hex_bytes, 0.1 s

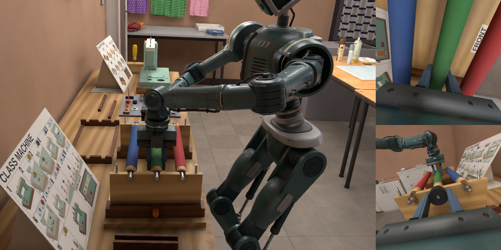R -91 509 1295, 8 0 -100, -100 0 -8, 40. L -65 526 993, 0 100 -1, 100 0 9, 31. Base. Camera 651, 2 37 93, 100 -5 0

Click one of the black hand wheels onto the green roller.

7FE8028097FC7F57FFB7780B7FE7FE800800800FFF800800800
